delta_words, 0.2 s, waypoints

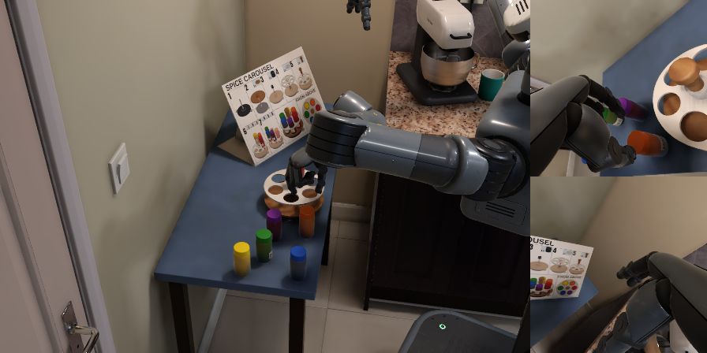R 238 637 1575, 0 100 0, -16 0 99, 96, tips 17 -13 122, 29 106 123, 6 107 125, -18 107 121. L 90 930 1228, 4 97 -22, 98 0 17, 26, tips 17 -18 123, 26 -76 125, 6 -44 75, -13 -40 66. Camera 1059, -1 59 81, 100 1 0

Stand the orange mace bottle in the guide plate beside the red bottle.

R right 0 tipaway 0 L right 2 down 12 near 19 tipaway 1 ccw 1t500501500i501500500m500500499r500500500
